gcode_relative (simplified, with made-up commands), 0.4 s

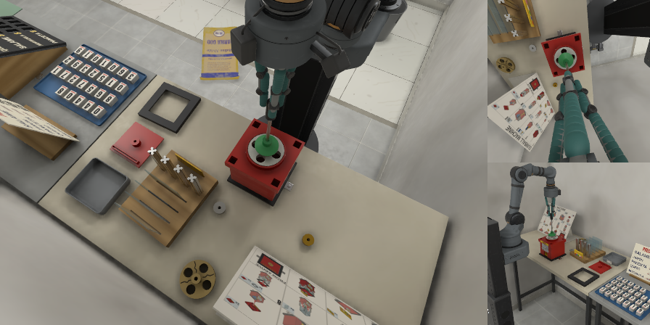R 464 80 346, 0 1 -100, -87 -50 0, 19. Base. Camera 755 191 754, -35 -21 -91, -50 86 -1

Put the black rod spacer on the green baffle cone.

G91 G1 X0.0 Y1.0 Z-13.3 A0.0 B0.0 C0.0 S0.6
